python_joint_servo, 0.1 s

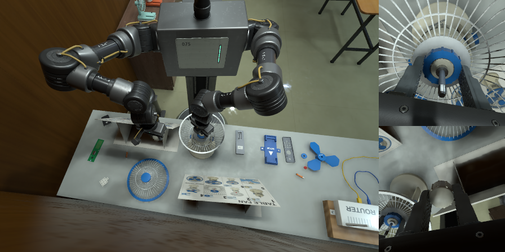R joints 117 29 -114 122 -69 15 -164, 453 -201 331, 0 0 -100, -27 -96 0, 31. L joints 106 -6 -120 115 -55 2 -16, 382 6 210, 0 0 -100, 69 73 0, 50. Torso joints 815. Base. Camera 762 -4 1095, -43 -6 -90, -3 100 -5
right.servo_j([2.046, 0.505, -1.991, 2.122, -1.202, 0.262, -2.859])
right.gripper.move(0.031)
left.servo_j([1.852, -0.107, -2.098, 2.004, -0.952, 0.030, -0.280])
left.gripper.move(0.050)
torso.move(0.815)
base.move(0.000, 0.000, 0.000)

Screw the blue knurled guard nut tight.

right.servo_j([2.046, 0.504, -1.990, 2.123, -1.202, 0.262, -2.857])
right.gripper.move(0.000)
left.servo_j([1.879, -0.127, -2.132, 2.008, -0.913, 0.042, -0.807])
left.gripper.move(0.040)
base.move(0.000, 0.000, 0.001)
